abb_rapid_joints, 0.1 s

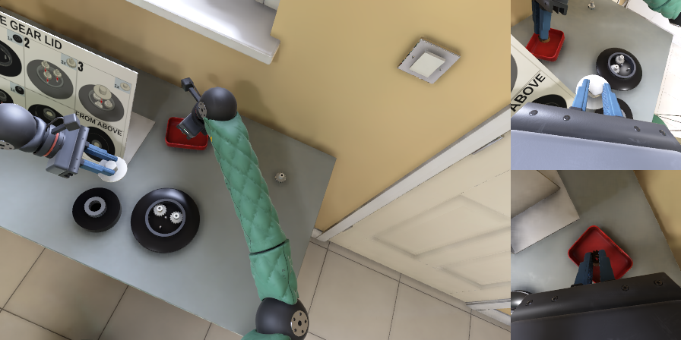R joints 74 8 -63 76 -100 85 -28, 869 208 60, 1 44 -90, 100 -1 0, 13. L joints 75 76 -69 133 -89 48 -1, 636 245 129, 42 -63 -66, -83 -56 0, 24. Torso joints 454. Camera 471 -118 905, 44 10 -89, 57 -80 18
T_ROB_R: MoveAbsJ [73.9,8.2,-63.4,76.3,-100.4,84.8,-27.5], vmax, fine, tool0;
T_ROB_R: g_MoveTo 12.9;
T_ROB_L: MoveAbsJ [74.8,76.3,-69.4,132.6,-88.6,47.6,-0.8], vmax, fine, tool0;
T_ROB_L: g_MoveTo 24.2;
Set_torso [453.7];

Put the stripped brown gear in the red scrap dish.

T_ROB_R: MoveAbsJ [73.2,8.4,-63.8,76.2,-100.8,84.1,-27.8], vmax, fine, tool0;
T_ROB_R: g_MoveTo 0.0;
T_ROB_L: g_MoveTo 0.4;
